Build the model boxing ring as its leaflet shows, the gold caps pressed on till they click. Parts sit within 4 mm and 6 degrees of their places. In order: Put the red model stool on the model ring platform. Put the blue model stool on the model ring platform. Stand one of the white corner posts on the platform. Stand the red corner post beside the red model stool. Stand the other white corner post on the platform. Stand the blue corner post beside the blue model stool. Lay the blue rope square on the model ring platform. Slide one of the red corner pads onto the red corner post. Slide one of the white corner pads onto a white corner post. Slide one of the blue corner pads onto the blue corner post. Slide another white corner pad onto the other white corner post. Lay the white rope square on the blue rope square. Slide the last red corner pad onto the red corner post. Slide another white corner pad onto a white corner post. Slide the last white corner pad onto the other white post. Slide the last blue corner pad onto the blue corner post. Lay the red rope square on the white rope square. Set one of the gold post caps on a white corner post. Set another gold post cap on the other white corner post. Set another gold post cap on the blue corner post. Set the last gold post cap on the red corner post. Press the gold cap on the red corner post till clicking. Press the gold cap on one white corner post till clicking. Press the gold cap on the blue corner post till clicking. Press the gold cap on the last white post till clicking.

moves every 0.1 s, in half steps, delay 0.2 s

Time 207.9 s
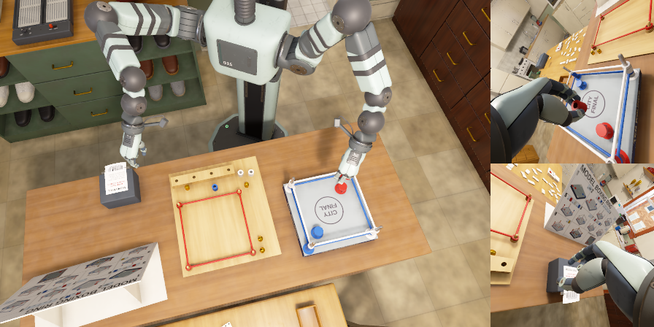C566 R410738359500600500464500407018t512518604i513561605m505536562r492534555e391672441 L572738348500600500538500593014t512473604i520447605m506447605r492464547e559643412

L553528541500494500500e515524459
L536532530e515524463
L522524518e511518471
L508512511
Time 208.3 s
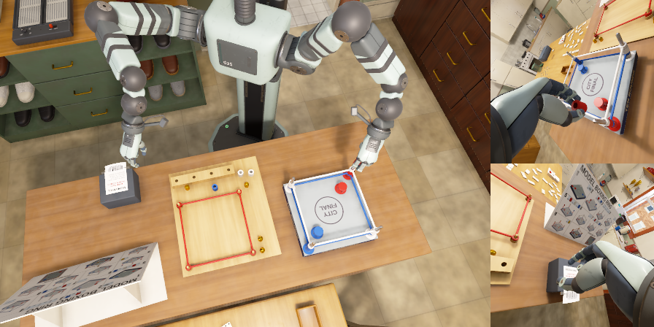C566 R410738359500600500464500407018t512518604i513561605m505536562r492534555e391672441 L587740359499600500533500595014t512473604i520447605m506447605r492464547e560647405

Lt502491498i498507498
hold
L498498502
hold
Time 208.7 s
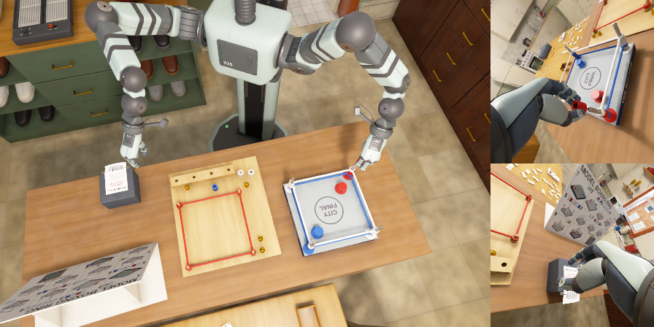C566 R410738359500600500464500407018t512518604i513561605m505536562r492534555e391672441 L589743360499600500533500595014t512473604i520447605m506447605r492464547e561648403

hold
hold
L498498502
hold
hold
